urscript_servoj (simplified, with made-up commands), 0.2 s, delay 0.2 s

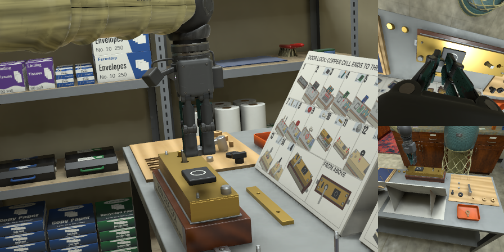R joints 105 66 78 119 -84 -88 -127, 631 -322 157, 0 1 -100, 0 100 1, 14. Torso joints 644. Camera 509 -1206 381, 12 97 -21, 99 -14 -8
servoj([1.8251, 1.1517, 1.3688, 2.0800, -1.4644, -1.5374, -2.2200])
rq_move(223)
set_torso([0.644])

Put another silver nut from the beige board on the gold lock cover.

servoj([1.8190, 1.2531, 1.3223, 2.0836, -1.5108, -1.5249, -2.6403])
rq_move(234)
